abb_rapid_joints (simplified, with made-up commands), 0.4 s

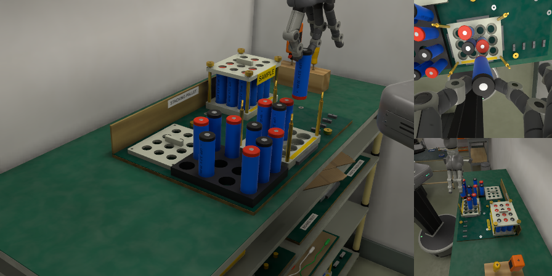R joints -69 20 -67 123 6 59 50, 477 65 290, 1 -3 -100, 25 -97 3, 30, tips 0 -27 175, 30 94 177, 0 26 177, -30 108 170. Torso joints 838. Base. Camera -393 843 623, 77 -45 -45, -50 -87 2
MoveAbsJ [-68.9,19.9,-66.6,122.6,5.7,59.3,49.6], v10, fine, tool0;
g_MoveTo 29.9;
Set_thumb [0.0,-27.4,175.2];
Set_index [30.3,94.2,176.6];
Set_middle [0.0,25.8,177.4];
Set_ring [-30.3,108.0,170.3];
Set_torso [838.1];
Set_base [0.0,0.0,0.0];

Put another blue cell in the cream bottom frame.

MoveAbsJ [-68.2,21.3,-67.1,123.1,7.2,58.6,52.0], v30, fine, tool0;
g_MoveTo 15.0;
Set_thumb [0.0,-0.2,163.6];
Set_index [30.3,94.1,176.7];
Set_middle [0.0,-15.4,156.8];
Set_ring [-30.3,108.5,169.6];
Set_base [-0.2,0.0,0.0];
